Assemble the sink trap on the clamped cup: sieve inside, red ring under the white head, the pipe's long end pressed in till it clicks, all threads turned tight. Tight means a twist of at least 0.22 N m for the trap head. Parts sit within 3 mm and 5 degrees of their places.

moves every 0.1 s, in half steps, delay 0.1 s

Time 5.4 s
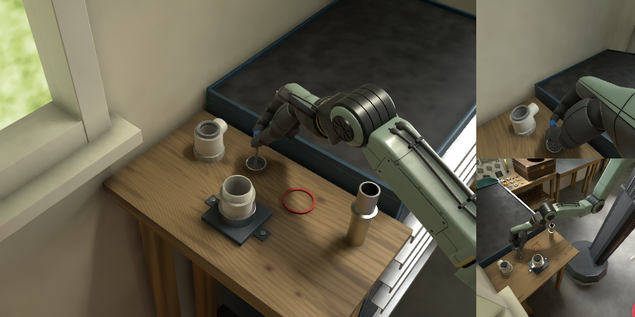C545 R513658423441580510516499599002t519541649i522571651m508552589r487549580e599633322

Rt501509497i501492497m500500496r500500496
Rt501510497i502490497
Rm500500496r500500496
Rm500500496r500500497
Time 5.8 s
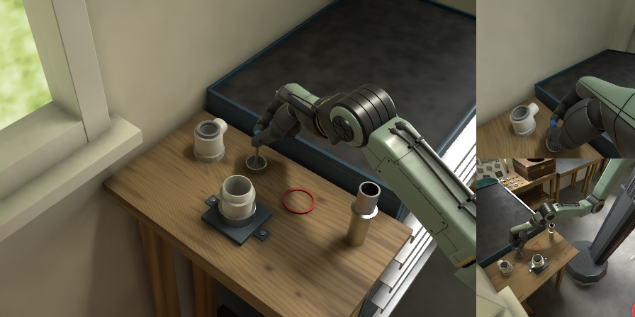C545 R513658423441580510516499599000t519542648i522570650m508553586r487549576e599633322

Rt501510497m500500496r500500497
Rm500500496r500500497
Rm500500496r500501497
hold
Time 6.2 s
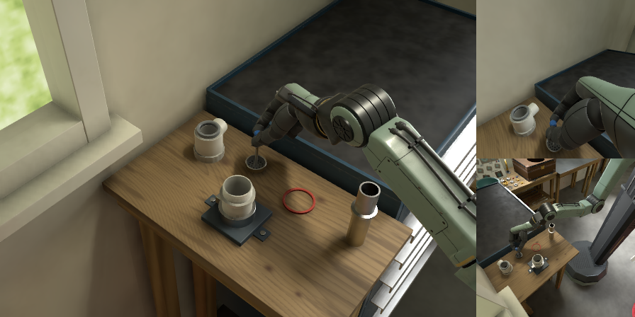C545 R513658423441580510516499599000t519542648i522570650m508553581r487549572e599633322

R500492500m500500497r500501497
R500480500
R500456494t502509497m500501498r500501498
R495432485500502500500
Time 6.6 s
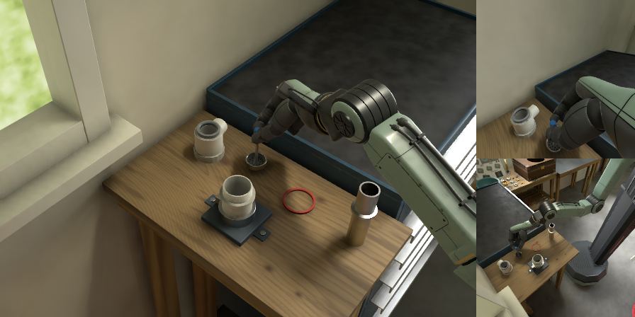C545 R513655423441580510516499599000t519543648i522570650m508553577r487550569e598633322

R488424465500504500500i501491497m500501499r499502499
R484428443498506499500
R478436425498508499500
R473444415500510500500
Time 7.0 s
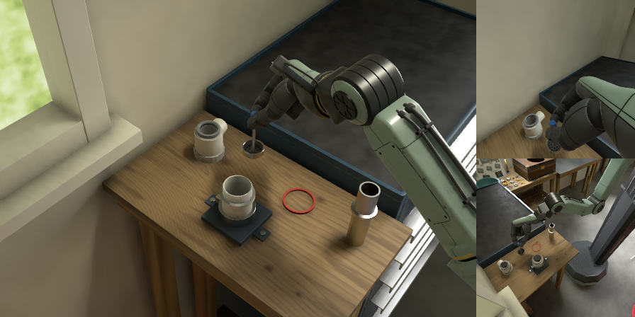C545 R510639414442580512520499598001t520542648i522570650m508554576r486552567e596633321

R473456410500510500500
R473466410498510499500
R479492430497508500500
R488524463
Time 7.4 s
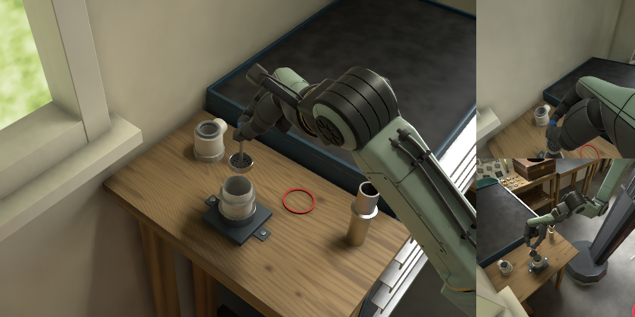C545 R504630395443580517528499596001t520542648i522570650m508554576r486552567e593633315

R496532486
hold
hold
R500500500
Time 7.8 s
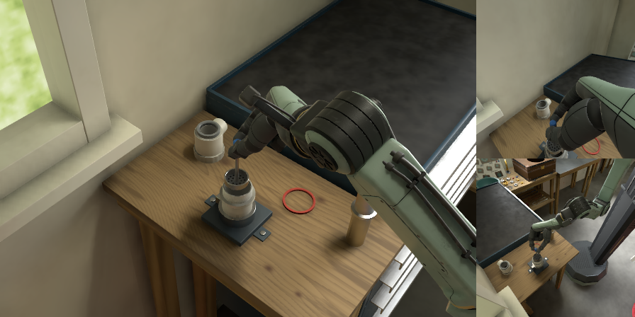C545 R504635392443580517528500596001t520542648i522570650m508554576r486552567e595634312

hold
R500502497501500498500
R500506497503500497500
R500512497503500497500
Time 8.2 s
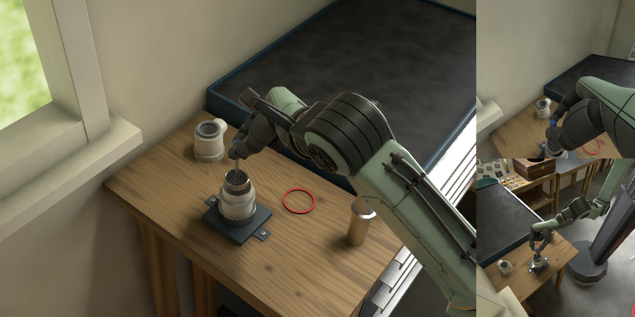C545 R503635391443581517528499596001t520542648i522570650m508554576r486552567e595634312

R501514498
R501520498
R500526500
R500534500
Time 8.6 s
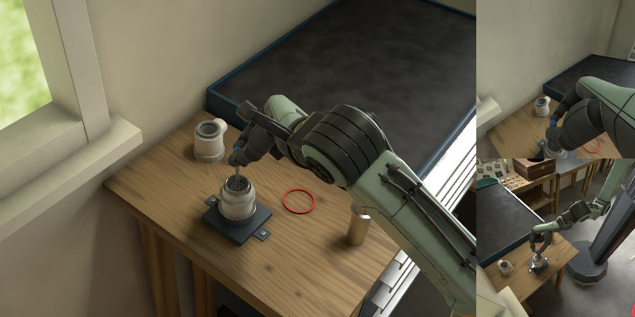C545 R504639391444581518528498596001t520542648i522570650m508554576r486552567e596635311

R503544500
R503550500502500501500
R500548500
R500538500
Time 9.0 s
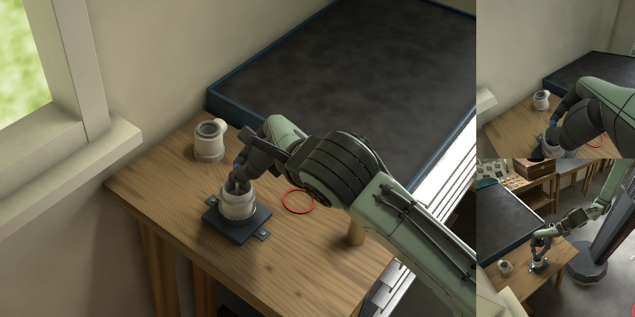C545 R504649391444581518528498596001t520542648i522570650m508554576r486552567e600636309

R500526500
R500516500t499504499
hold
Rt499496502i499504502m500498514r501496512
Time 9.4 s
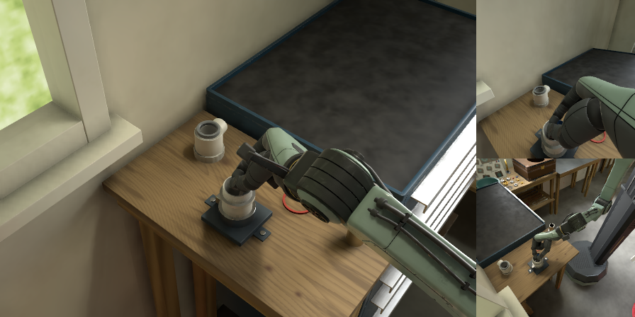C545 R503654391444581519528498596000t520549646i523564648m508554576r486552567e601636308

Rt499498502i499502502
Rt500500502
Rt500503501i500497501r500500503
Rt500504500i501496500
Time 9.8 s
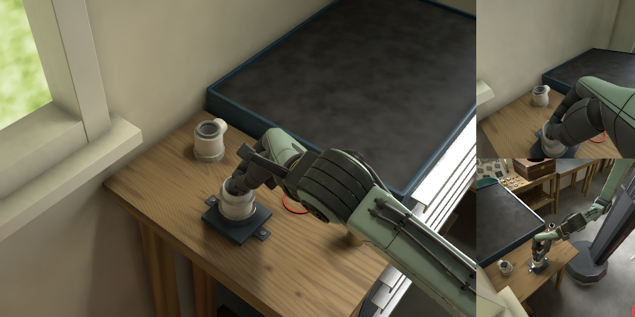C545 R504654391444581518528498596000t520547649i522567650m508552590r487548579e601636308

Rt500501499i501497499
Rt500496501i500505501
Rt499481503i497524503
Rt500465504i497542502
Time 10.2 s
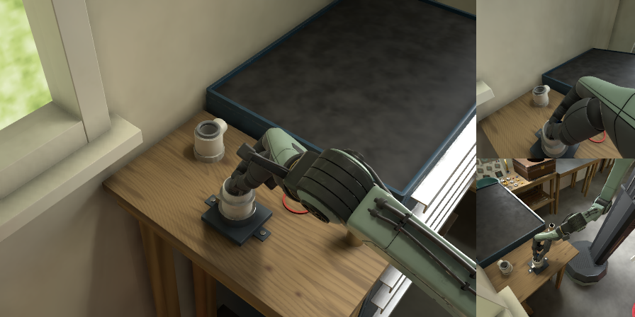C545 R504654391444581518528498596000t519546649i522569651m508552590r487548580e601636308

Rt500452499i498543498
Rt499460499i500534495
R495504490t500462498i500519496
Rt500475495i500512497
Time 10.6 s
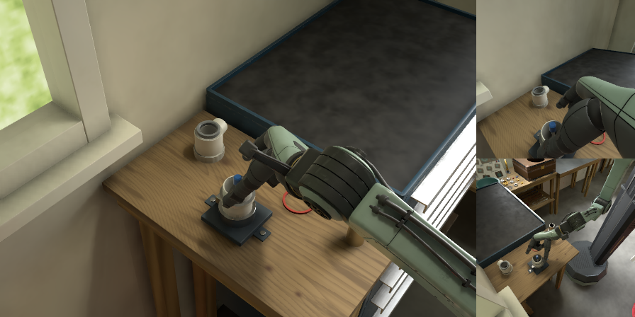C545 R504654392444581518528498596062t519504651i520617651m508552590r487548580e601636308

Rt500486497
Rt500492498
hold
Rt500501500i500495501
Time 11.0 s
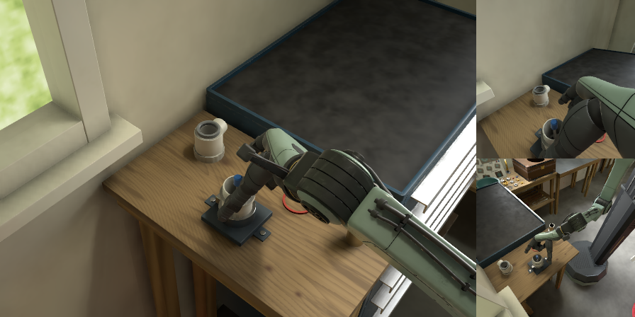C545 R504654391444581518528498596083t519487647i519625648m508552590r487548580e601636308

R506484500500500497500t500504501i500491501
R514468502498502493500t500507501i500489501
R538488512493502483500t500509501i500490501
R562528520488504474500t500510500i500490500
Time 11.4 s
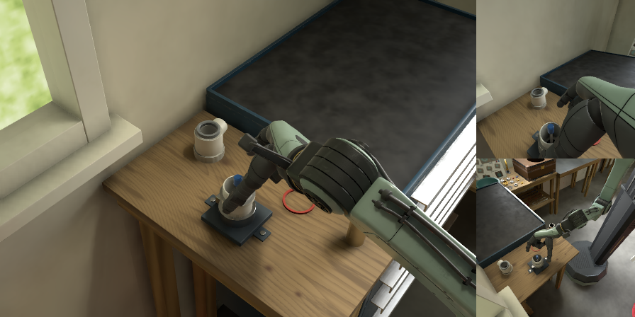C545 R506651391447583518529498596071t520493649i520614650m508552590r487548580e601636309

R575548524488504468500t500510500i500490500
R578552523488504468500t500511500i500490494
R576552522488506468500t500510499i500491491
R575550521489506467500t500510494
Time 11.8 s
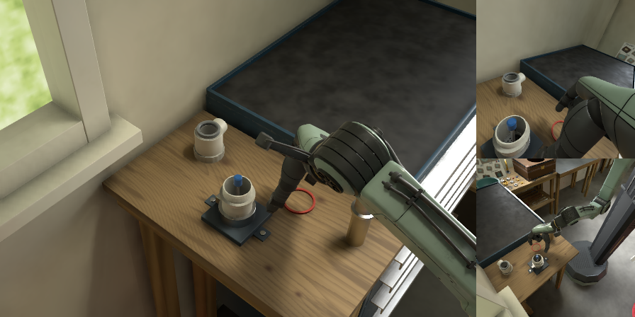C545 R524661396468594511532500595050t520506649i520599647m508552590r487548580e602636310

R561542519490504472500t501509492i500498498
R545532513492502479500t501508500i501492497m500500498r500500498
R526518507495502488500t499496504i500499498m500501500r499500500
Rt499498498r500500501
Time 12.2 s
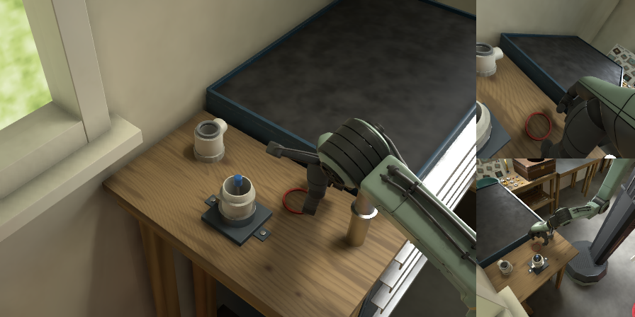C545 R537670399486599504534501594035t520518645i520591640m508552589r487548579e602636312

R500500500501500498500t500503495i500501500r500500501
Rt500512495i501492499m500499497r500501497
Rt500501496i500501500m500499500r500500499
R489502504t500499500i500500499m500499500
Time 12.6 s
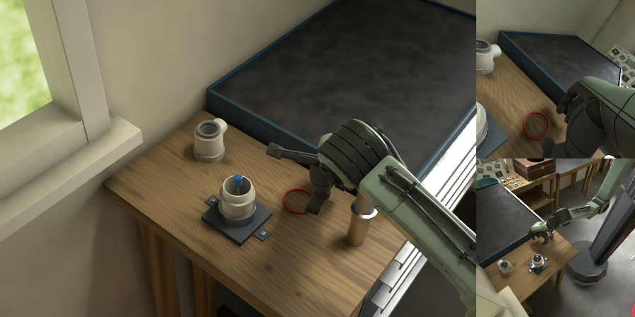C545 R537670400487599505534500594030t520522641i521589639m508552588r486549578e602635312

R475508510t500494500i499506501m500500502r500500502
R469520510t500498498i500503500r500500501
R472530510t500499497
R483530507
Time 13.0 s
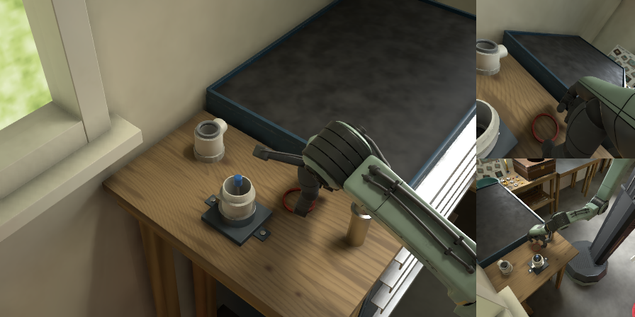C545 R533673401487599504534500594037t520517640i520594640m508552590r486549579e599635314

R495524503
R500514500
hold
hold
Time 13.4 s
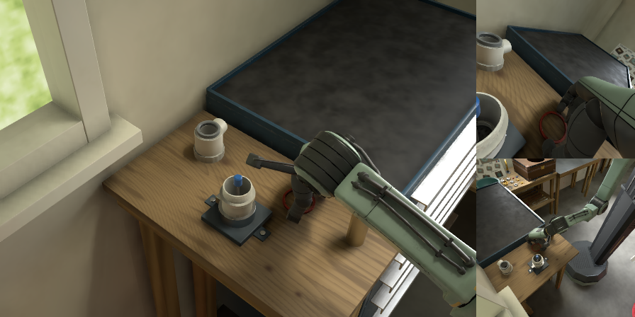C545 R531678402487599504534500594037t520517638i520595639m508552590r486548580e597634315

R500508500t501503495i501497495
R500512500t502505492i502495492
R500512500t501505492i501496492
Rt500502498i500499498
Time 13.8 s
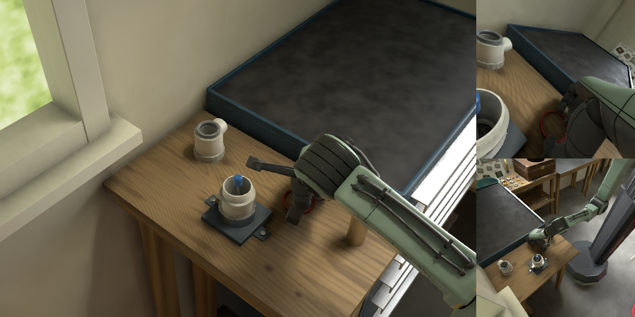C545 R531680402487599504534500594032t522521632i522591632m508552590r486548580e598634315

Rt499501503i500498502m500500499r500500499
Rt499502503i500495502m500499496r500500496
Ri500496501
R500502500t500504499i500496499m500500496r500500496
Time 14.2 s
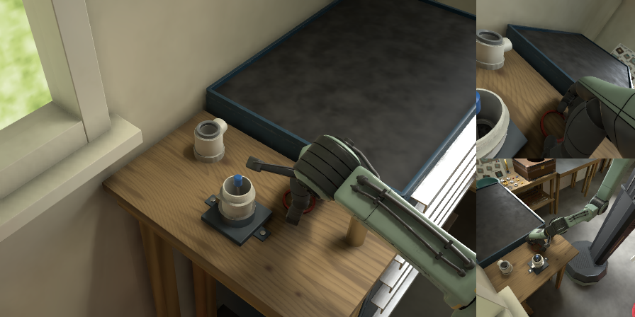C545 R531679402487599505534500594031t521521633i521591633m508552587r486549577e598634315

R500492500i501496498m500500496r500500497
R500474500m500500496r500500497
R496446499m500500496r500501497
R488424495
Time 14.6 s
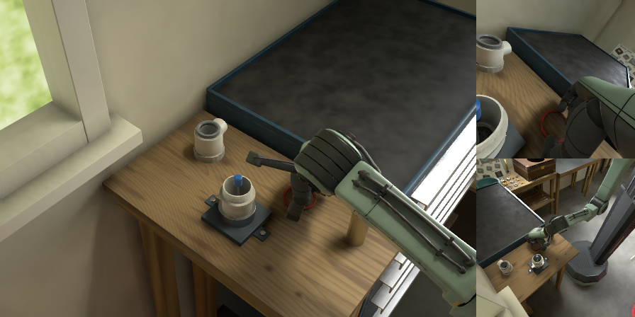C545 R531675402487599505534500594031t521521633i522591632m508552582r486549573e597634315

R474414490m500501497r500501498
R458414484501498498500
R441424480501496498500m500501498r500501498
R427436473498496499500
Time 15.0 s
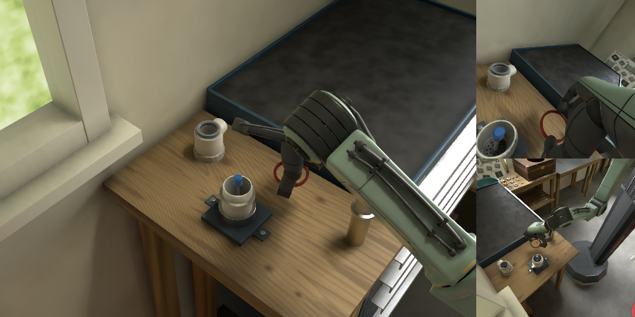C545 R524657399487599506533499594032t521521633i522591632m508553579r486550570e591632318

R417452470497496500500
R415470470500496500500
R435500477500496500500
R461528484
